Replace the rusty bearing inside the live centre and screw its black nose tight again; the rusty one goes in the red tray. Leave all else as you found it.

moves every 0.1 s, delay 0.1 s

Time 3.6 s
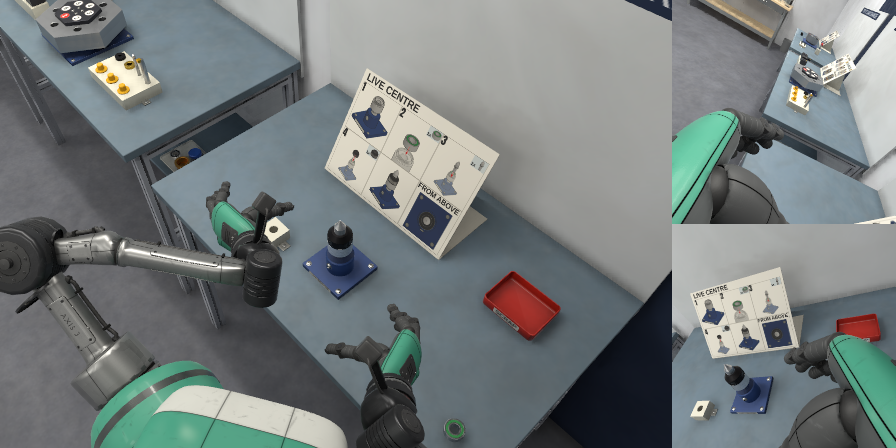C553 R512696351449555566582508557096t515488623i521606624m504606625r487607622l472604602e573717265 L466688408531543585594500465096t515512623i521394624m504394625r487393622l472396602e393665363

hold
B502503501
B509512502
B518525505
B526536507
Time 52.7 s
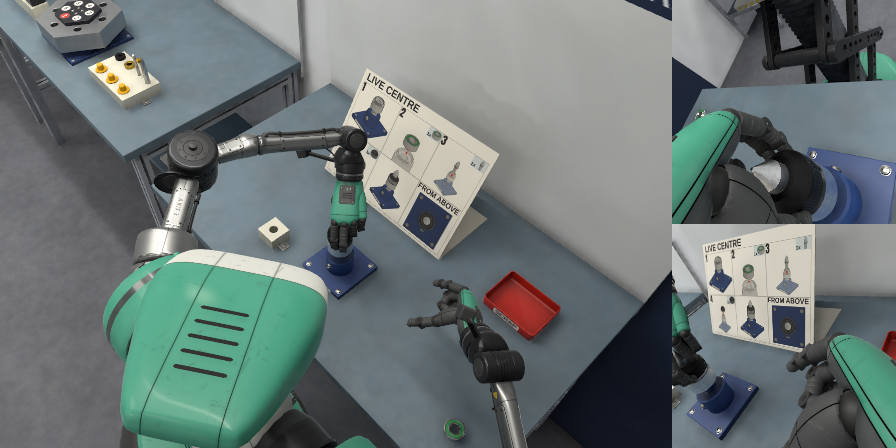C553 R546742390431557545555500584062t515494624i515599625m506544575r490540566l479539559e567736265 L503760443499600501488499599049t516484624i524419625m505420625r490459562l479460556e424699441

L500499501500442499500r500500497l500500498e446501493
L500499501500442499500
L500499501500444499500t503460487r500499497l500500498
L500499501500446499500t503462488i497523496m500522494l500499498
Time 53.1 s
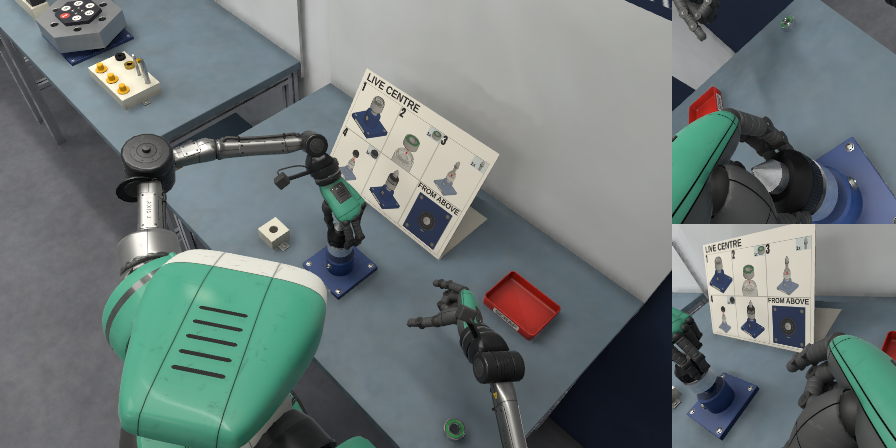C553 R545742390431557545555500584062t515494624i515599625m506544575r490540566l479539559e567736265 L503760443499600500420499560049t516484624i525420625m506420625r490459559l479460554e404700437

Re501500500 L500499501500450499500e470502489
L500499501501454499500t503464489i497521496m499521494r500499498l500499499
L500499501501455499500t502465490i497520496m499520495l500499499
L500499501500455499500t502465490m499519495
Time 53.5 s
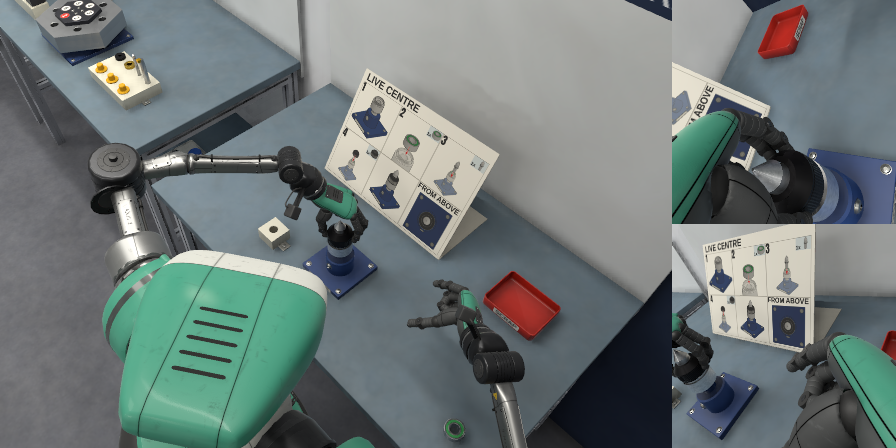C553 R546742390431557545555500584062t515494624i515599625m506544575r490540566l479539559e567736265 L503760443499600500400499496050t516485624i525420625m506421625r490458557l478459552e395701434

Re500499500 L500499502500454499500r499499499e505504503
Re500499501 L500499502501451500500e516503508
L501499501501446500500t501465491i497519497m500518495
L501498501501443499500
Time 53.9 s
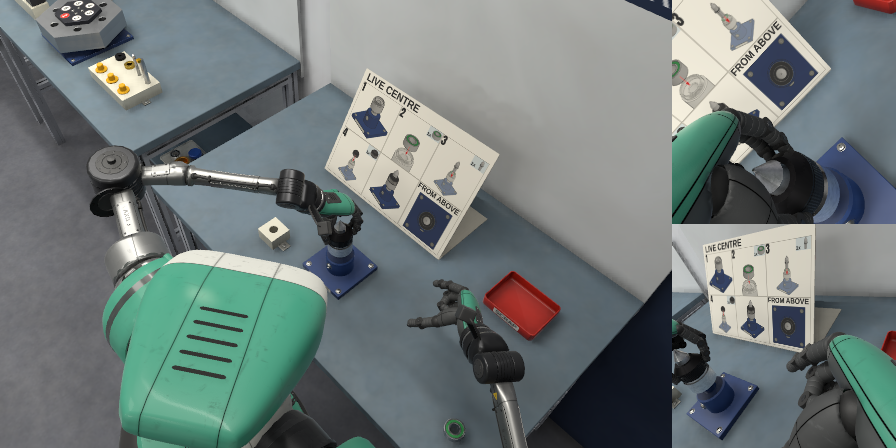C553 R546742390431557545555500584062t515494624i515599625m506544575r490540566l479539559e567735265 L503760443499600500424499435050t517485624i524421625m506421625r490457556l478458551e401702436

L501498501501443499500i498518497
L501498501501458500500t501465491
L501498501501480501500t501465491i498516497m500516496
hold
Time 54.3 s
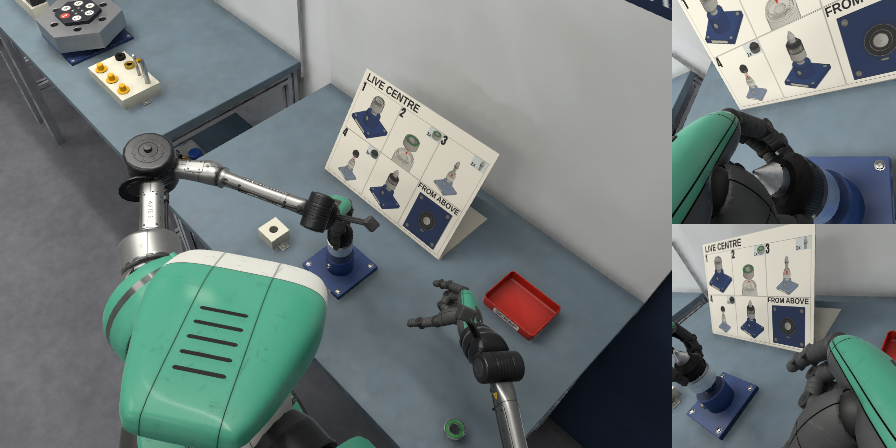C553 R546742390431557545555500584062t515494624i515599625m506544575r490540566l479539559e567735265 L503759443501600500480500402050t515487625i524422625m506422625r490457556l478458551e415699440

hold
L500496501t502466492m500515496
L500491501
L500479501499500500500t502467492i499515497e498490499
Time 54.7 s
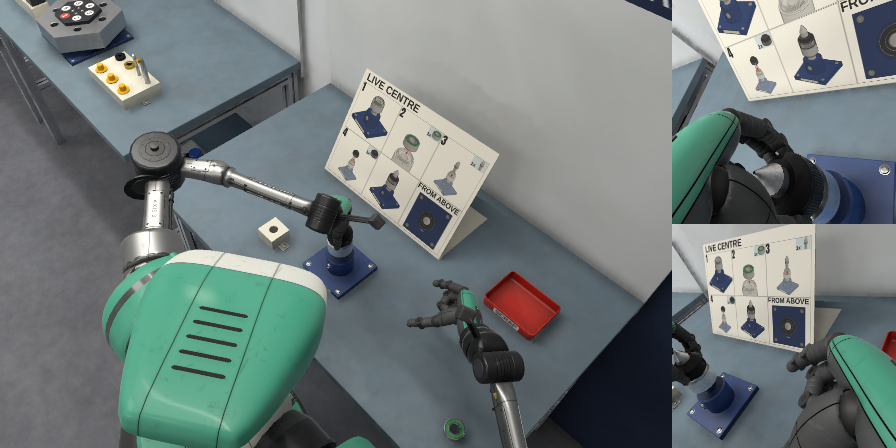C553 R546742390431557545555500584062t515494624i515599625m506544575r490540566l479539559e567735265 L503758443500600501481501402050t515487625i523422625m506422626r490457556l478458551e416698440

L501468500
L506460500
L514461501t503464490i498517497m501517495
L530473504t503462489i497518496m500518494
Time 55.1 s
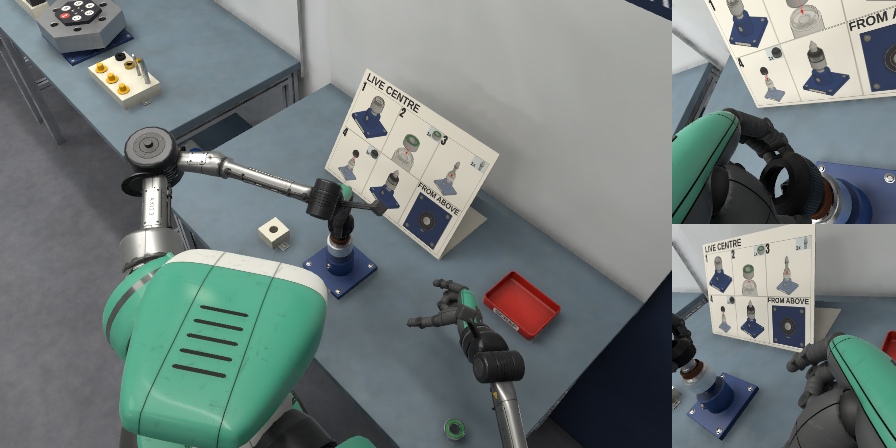C553 R545742390431557545555500584062t515494624i515599625m506544575r490540566l479539559e567735265 L505746443500600500482500402050t515486625i524422625m506422626r490457556l478458551e417693439

L544490507e542488500
L550512508e547496500
L547529508t504461488i498519496m500519494e546504498
L539545507t504460488e540512498
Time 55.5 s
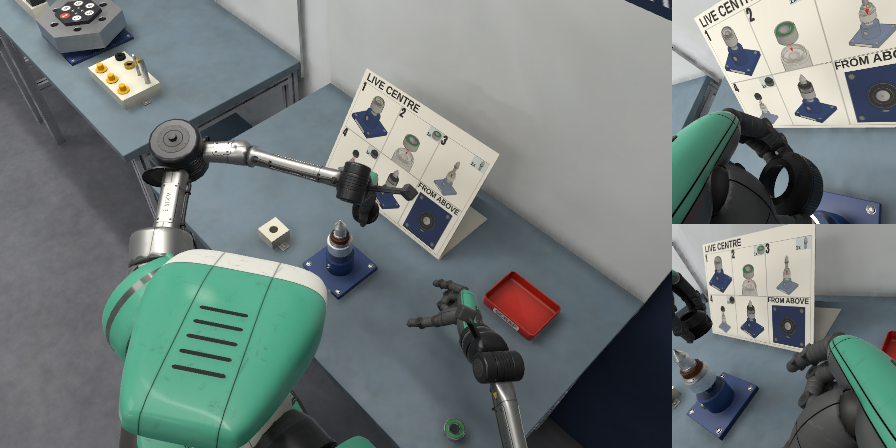C553 R546742390431557545555500584062t515494624i515599625m506544575r490540566l479539559e567735265 L522745446499600499481499402050t515486624i523421625m506421626r490457556l478458551e435691439

L532554507i498520496
L525560505
L519563504t503461488i498519496
L511560502501500499500t503462489e519525497
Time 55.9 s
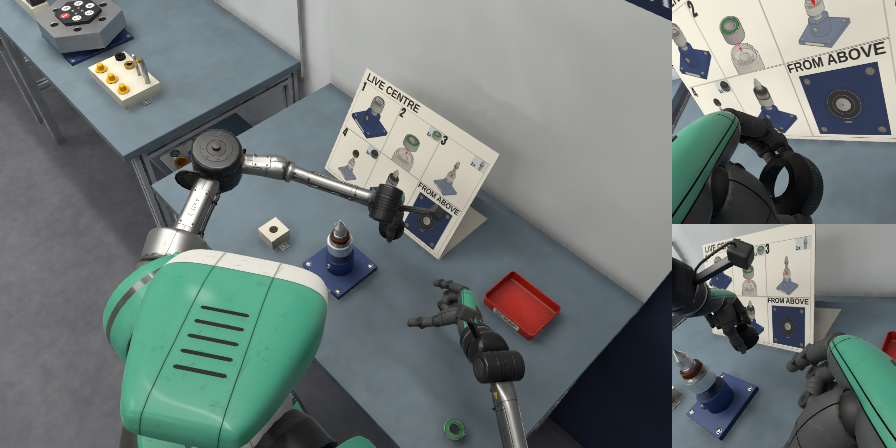C553 R546742390431557545555500584062t515494624i515599625m506544575r490540566l479539559e567735265 L535767449499600499482499402050t515486624i524421625m506421626r490457556l478458551e448701438

L504554501e514522497
L500541500t503463490i498518497m501518495e508517498
L498529500
L499516500
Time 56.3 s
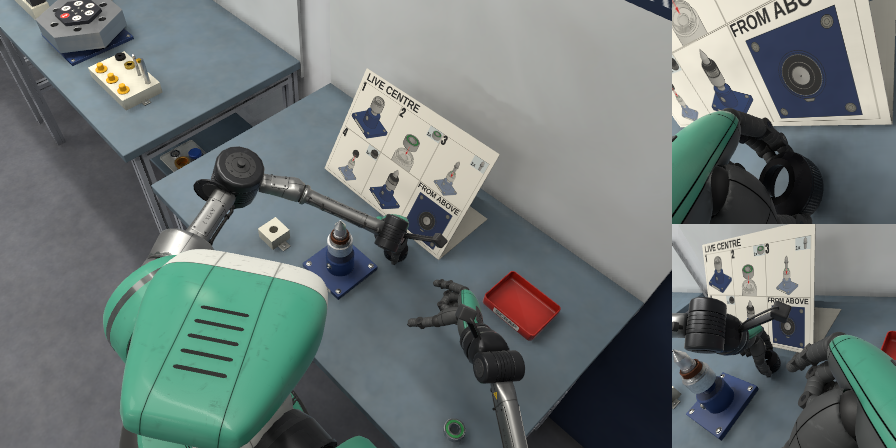C553 R546742390431557545555500584062t515494624i515599625m506544575r490540566l479539559e567735265 L537787449500600500482500402050t515486625i524421625m506421626r490457556l478458551e453708437

L499508500t503464490m500518495
hold
L499500500t503465491
Lm500517495
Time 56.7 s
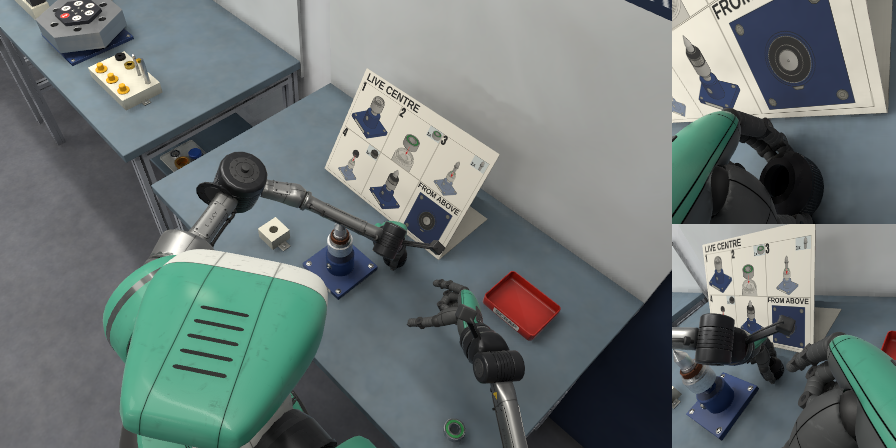C553 R546742390431557545555500584062t515494624i515599625m506544575r490540566l479539559e567735265 L537790449500600500482500402050t515486624i524421625m507421626r490457556l478458551e453709437

hold
Lt502473494i498513498m500513497
Lt500491499i499505499m500505499
L500498499t500501500i500499500m500499500
L500495499t500501500i500499500m500499500
L500489500t500501500i500498500m500498500
L499477500t500501500i500498500m500498500
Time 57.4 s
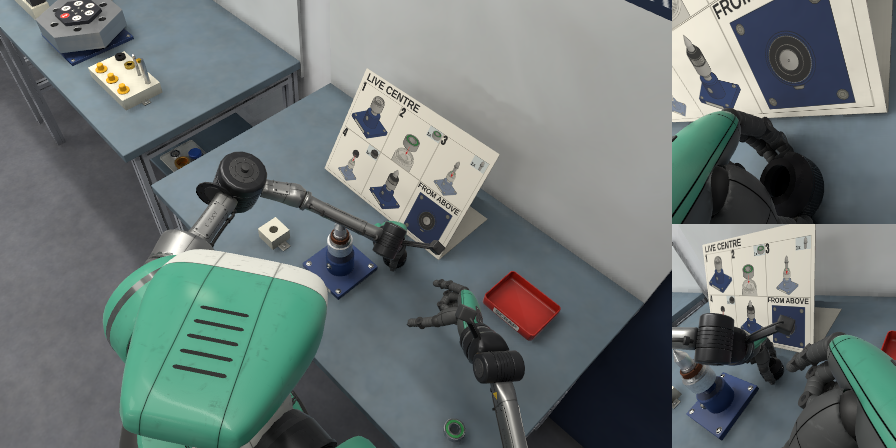C553 R546742390431557545555500584062t515494624i515599625m506544575r490540566l479539559e567735265 L537789449500600500482500402054t515489625i524419625m507419626r490457556l478458551e453709438

L498465500t500505500i500495500m500495500r500501501l500501501e493483502
L495453499t500510499i500490500m500491499r501503503l500500503e487478503
L491445498t500510500i500488500m500489500r500502506l501502505e483475503
L485442496i500493500m500493500r500501504l500501503e478474503
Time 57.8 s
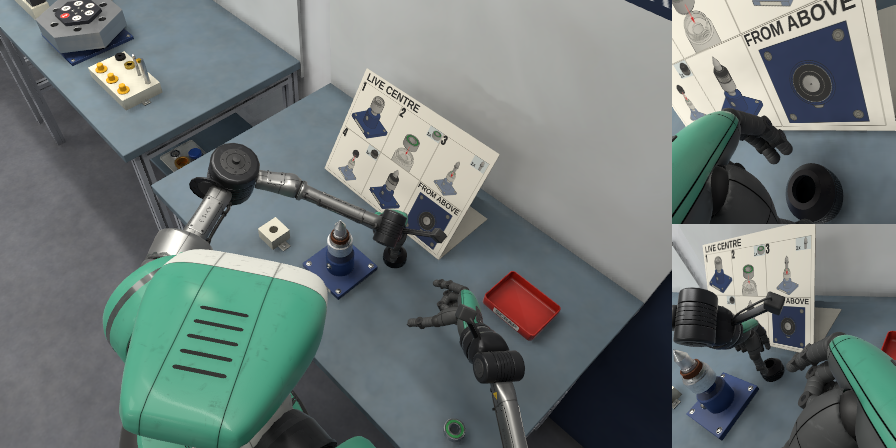C553 R546742390431557545555500584062t515494624i515599625m506544575r490540566l479539559e567735265 L535774449501600500482500402068t515495624i524412626m507412626r490459558l478459553e447700439

L480442495t500502500i500499500m500497500r500500503l501502505e476475502
L472445494r500500502e470478502
L466449494r500500502l501501503
L459457492r500500502l500500502
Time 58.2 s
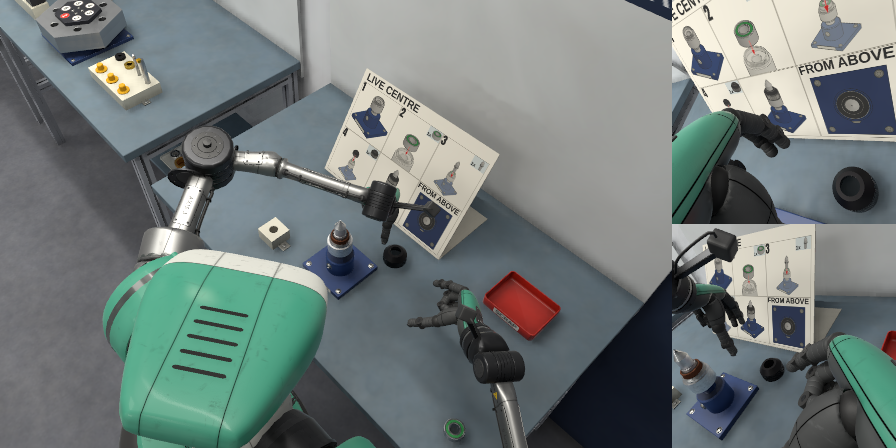C553 R546742390431557545555500584062t515494624i515599625m506544575r490540566l479539559e567735265 L526751447501600501481501402076t515499624i524408626m507407626r490460562l479461558e435691439

L455466492r500500502
L456482492499500501500r500500502
L460496493r500500502
L472505495
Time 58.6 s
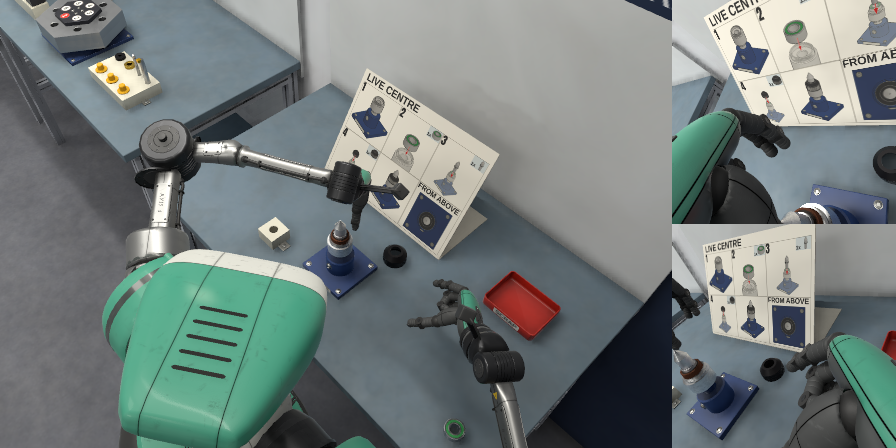C553 R545742390431557545555500584062t515494624i515599625m506544575r490540566l479539559e567735265 L509739444501600501481501402076t515499624i524408626m507407626r490460565l478461560e418692439

L485506497
L495505499
hold
hold
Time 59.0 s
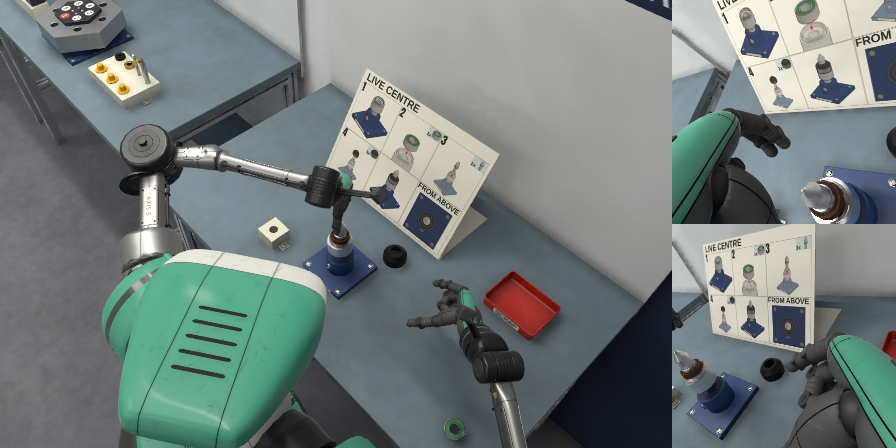C553 R546742390431557545555500584062t515494624i515599625m506544575r490540566l479539559e567735265 L503741443500600500481500402076t515499624i524408626m507407626r490460566l478461560e415693439

hold
L500504499t500496500i500502500m500503500
L500509499t500490500i500508500m500508500
L500516499t500487500i500511500m500512500e500500500
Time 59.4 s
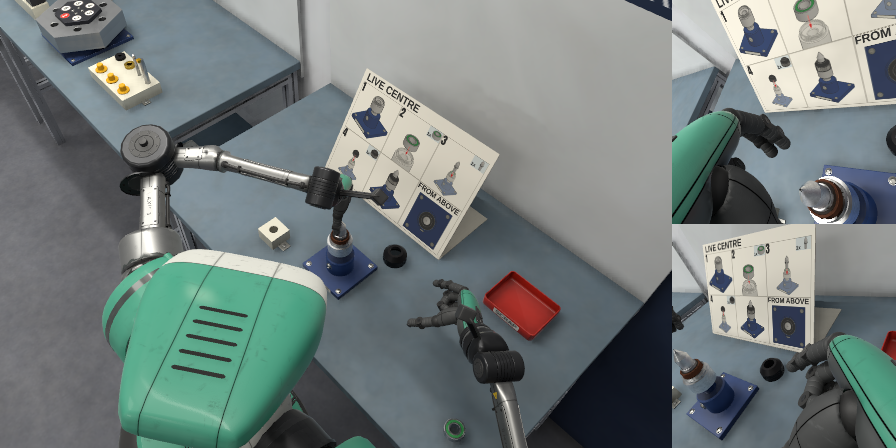C553 R546742390431557545555500584062t515494624i515599625m506544575r490540566l479539559e567735265 L503743443500600500481500402070t515495624i524411626m507410626r490460566l478461560e415694439

L500520499t500487500i500511500m500512500e499502501
L500521499t500489500i500512500m500512500
L499519499t500490500i500512500m500512500
L499514500t500491500i500513500m500513500
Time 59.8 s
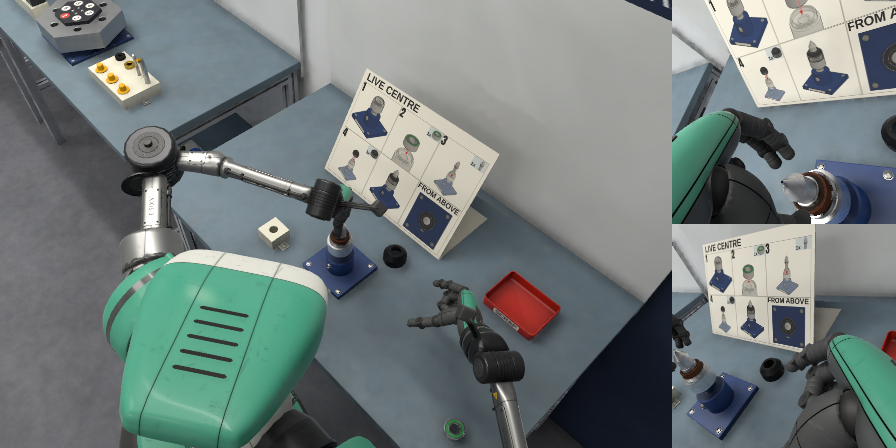C553 R546742390431557545555500584062t515494624i515599625m506544575r490540566l479539559e567735265 L503751442500600500481500402040t515481624i524426626m507426626r490460566l478461560e415695439

L500509500t500491500i500513500m500513500
L500504500t500491500i500506500m500506500
Lt500497500m500501499
Lt501494498i499504498m499504497r500500499l501500499
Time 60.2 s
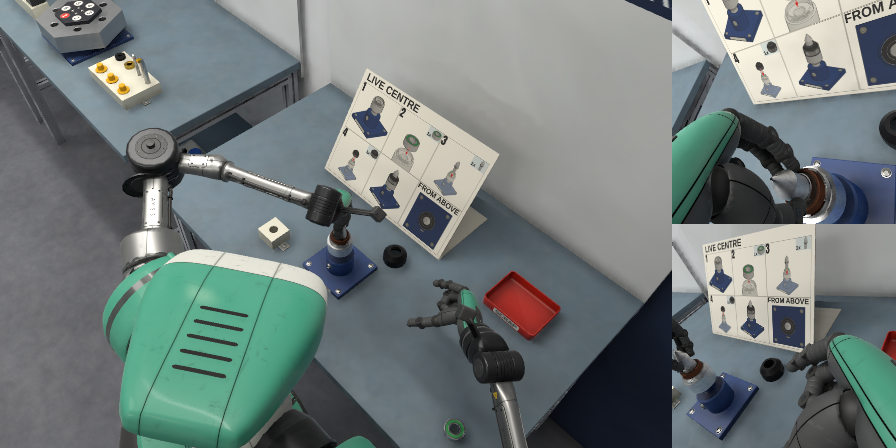C553 R546742390431557545555500584062t515494624i515599625m506544575r490540566l479539559e567735265 L503754442500600500481500402022t515472625i524436626m507435626r490460566l478461560e415696440

Lt502480492i498512495m499512494r500500497l501500497
Lt504466484i497519492m499519491
Lt504466484r500500497
Lt504465484i496520493m499519492r500500497l501500497
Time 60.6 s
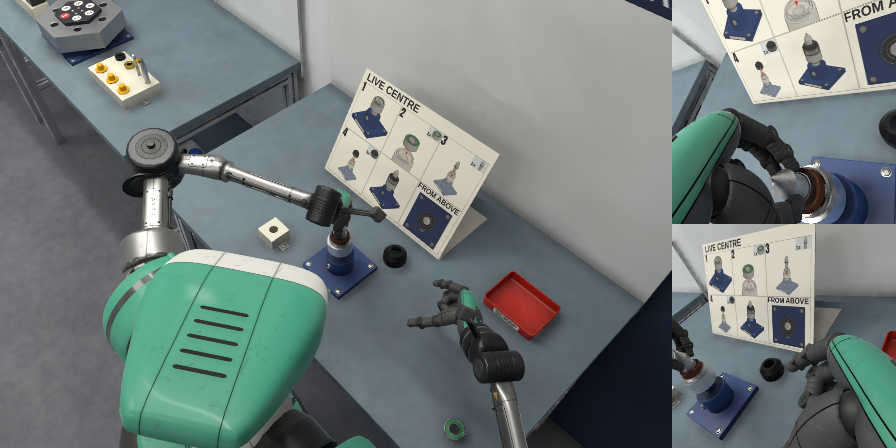C553 R546742390431557545555500584062t515494624i515599625m506544575r490540566l479539559e567735265 L503754442500600500481500402017t515470623i524438624m507437624r490460563l479461557e415696440

hold
Lr500500497
Lt504466484i498519492r500500497l500500498
Lt503470487i499517493m500516493l500500498
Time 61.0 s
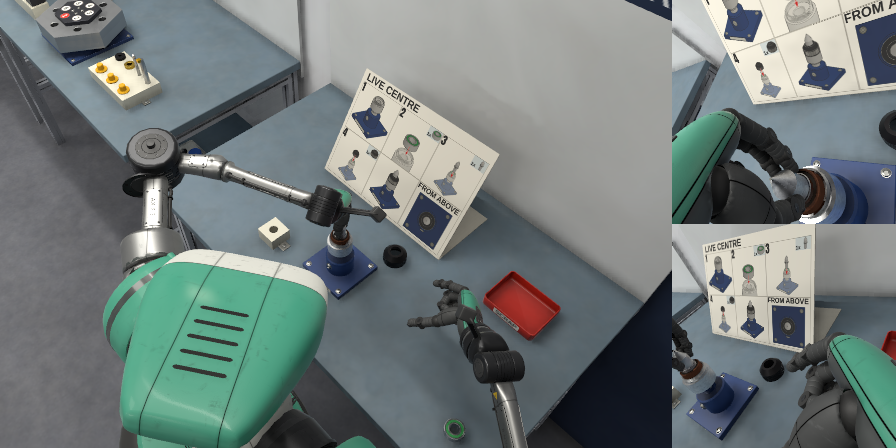C553 R546742390431557545555500584062t515494624i515599625m506544575r490540566l479539559e567735265 L503754442500600500481500402017t515470623i523438625m506438625r490460559l479461554e415696440

Lt502473489i499516494m500514494r500499498l500499498
Lt501475490i498514495m500513494
L500499499t501477492i497512496m499512495l500499499
Lt501479492i497511496m499511495r499499499l500499499
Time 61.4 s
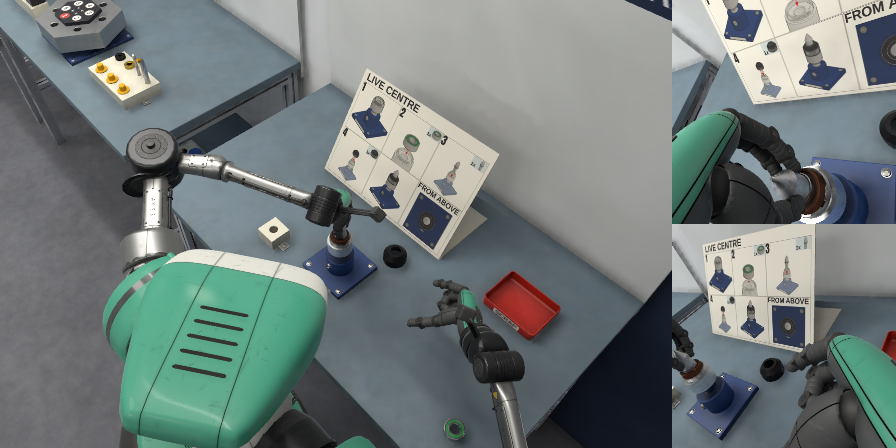C553 R546742390431557545555500584062t515494624i515599625m506544575r490540566l479539559e567735265 L503754442500600500481500402017t515471623i525439625m506438625r491460558l479460552e415696440

Lt501480493
Li498511496m500511496r500499499l500499499
Lt501477492i498513496m500512495r500499499
L499497499t502475491i497513495m500513495r500498499
R499500500 L499495499i497513495
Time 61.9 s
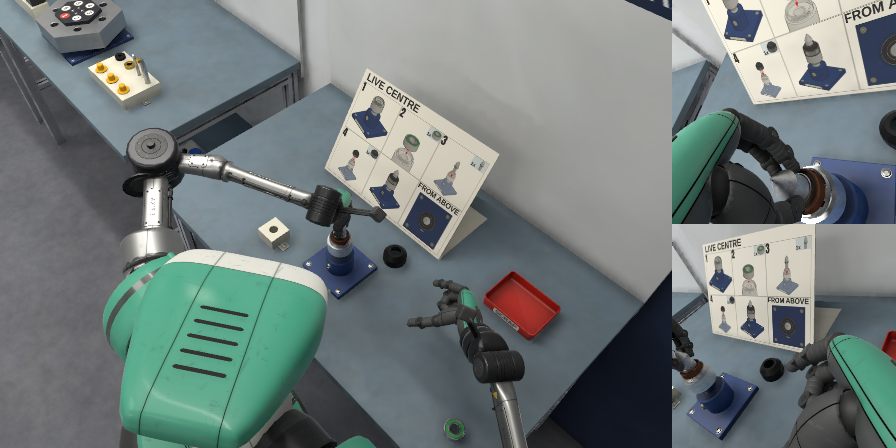C553 R546742390431557545555500584062t515494624i515599625m506544575r490540566l479539559e567735265 L503754442500600500481500402018t515471623i524439625m506438625r490458556l478458551e415696440

R499500501 L499488499t501475491
R499499501 L500479498
R497499504 L499471500500501500500
R494500508 L498467504500503500500
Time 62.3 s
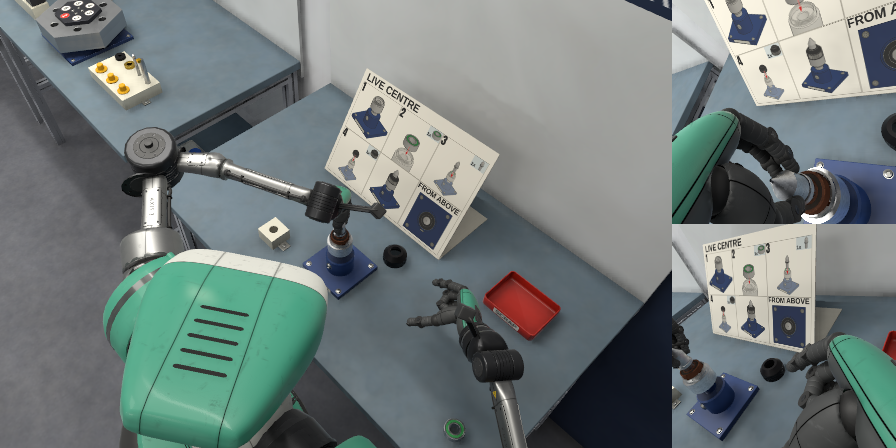C553 R545742391431557545555500584062t515494624i515599625m506544575r490540566l479539559e568736266 L503748442500600500481500402018t515471624i523439625m506438625r490457556l478458551e415694439

R488502518 L495469514500509500500
R482503530 L491478528500517500500
R475504540 L487491542499525500500
R472504545 L484503551499531500500t502476492i498512496m500512495
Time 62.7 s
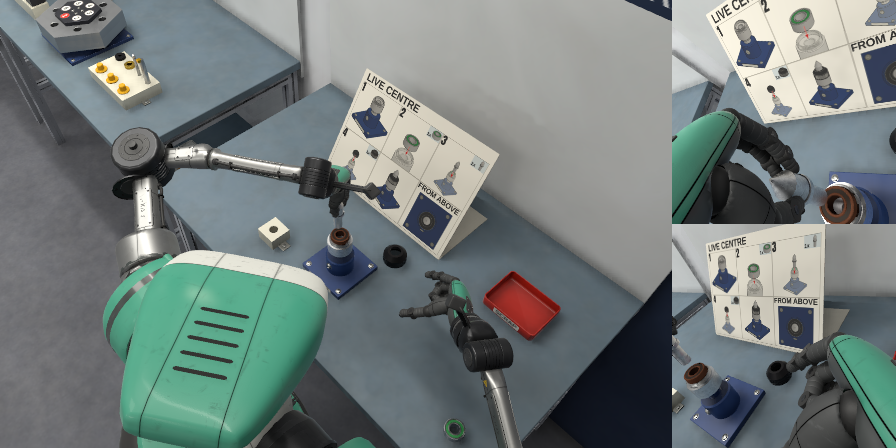C553 R540743400431557545554500584062t515494624i515599625m506544575r490540566l479539559e568741279 L501738450500600500465500406018t514471624i523439625m506438625r490457556l478458551e404697437

R471504546 L483515552500533500500
R472503546501502499500 L484525549501531500500
R473504545 L485534545501529499500
R473505543 L487540542500527499500
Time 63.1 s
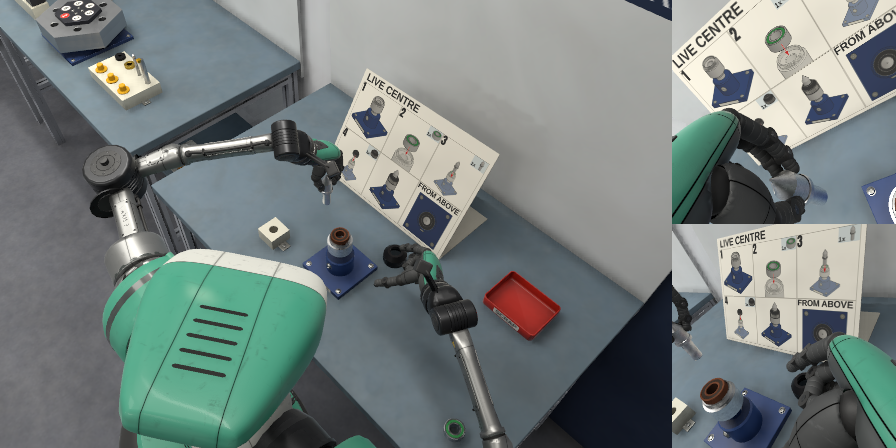C553 R528745419432557545555500583062t515494624i515599625m506544575r490540566l479539559e565746300 L495745470499600500428499430018t514471624i523439625m507438625r490457556l478458551e394704433

R475507537500501500500 L487542540500525499500t501478492i499511496m499511495e501505502
R478508528 L488541538500524499500e509502505
R484508517 L490534532501520499500
R489507509 L493525522501514500500
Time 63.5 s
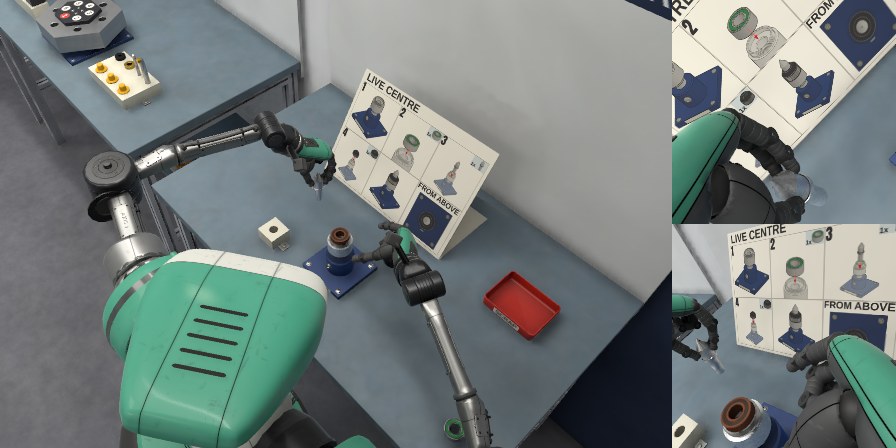C553 R518748433432558545555500583062t515494624i515599625m506544575r490540566l479539559e559748312 L490761486500600499409499459018t514471624i524439625m506438625r490457556l478458551e396705435

R494504504 L497513512501509500500
L499505505
hold
hold
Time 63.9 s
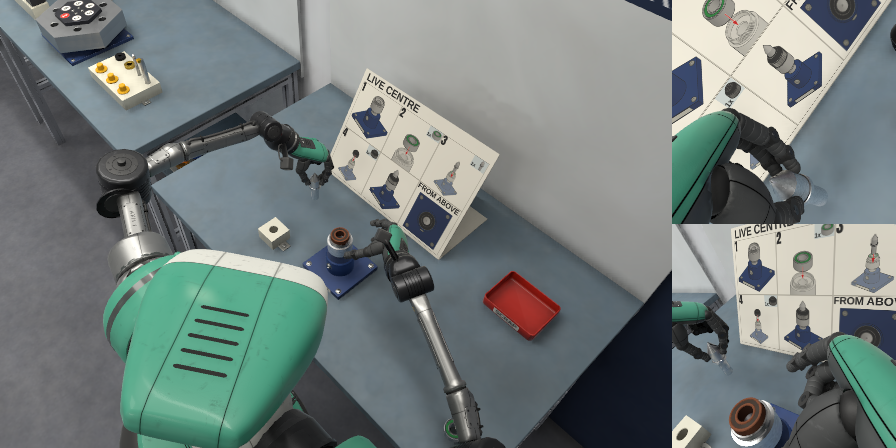C553 R516750435432558546556500583062t515494624i515599625m506544575r490540566l479539559e558749314 L489767491500600500405500470018t514471624i525439625m506438626r490457556l478458551e399706436

hold
hold
R496503503t500504500i501497500
R492507506t500509500i501491500 Lt503479493
R485513512t500513500i500488500
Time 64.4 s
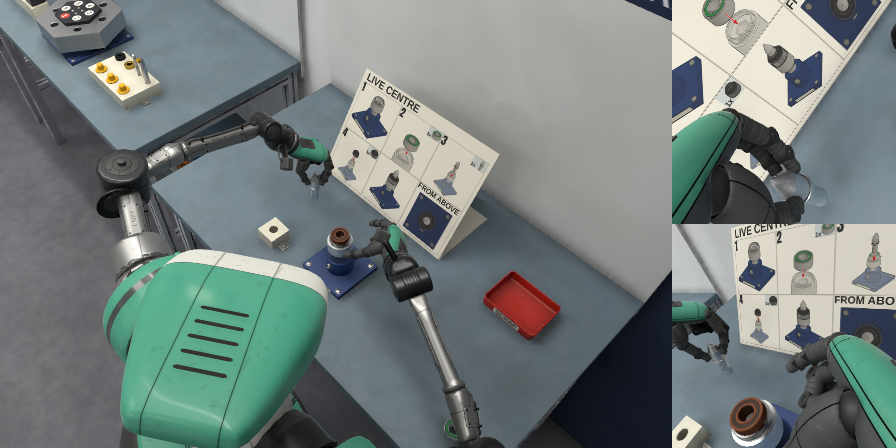C553 R515751436432557546556500583056t515498624i515595626m506544575r490540566l479539559e557749315 L489767491500600500405500469018t514471624i525439625m506438625r490457556l478458551e398706436

R482517516t500512500i500489500
R480517517t500512500i500488500
R481515514t500512500i500488500
R486511510t500511500i500489500
